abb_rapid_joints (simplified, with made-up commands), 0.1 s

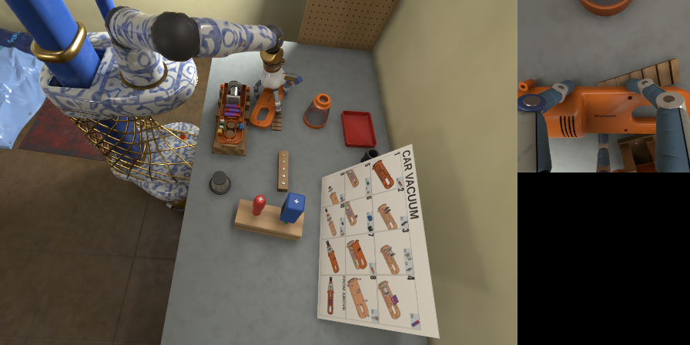R joints 52 60 71 113 -78 59 -166, 526 -17 805, 17 -4 -98, -74 -66 -10, 97, tips 0 -56 148, 46 19 147, -56 31 146. Torso joints 470. Base. Camera 433 -708 1582, 6 44 -90, 100 4 8
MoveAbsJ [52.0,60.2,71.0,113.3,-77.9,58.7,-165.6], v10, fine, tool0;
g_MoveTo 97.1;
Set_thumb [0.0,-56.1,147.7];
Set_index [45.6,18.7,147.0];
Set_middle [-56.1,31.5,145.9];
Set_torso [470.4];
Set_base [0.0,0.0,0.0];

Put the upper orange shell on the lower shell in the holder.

MoveAbsJ [51.9,60.0,70.8,113.5,-78.4,58.4,-164.8], v10, fine, tool0;
g_MoveTo 81.0;
Set_thumb [0.0,-45.8,146.7];
Set_index [27.0,15.9,144.4];
Set_middle [-28.5,16.0,144.4];
Set_base [0.0,0.2,0.0];
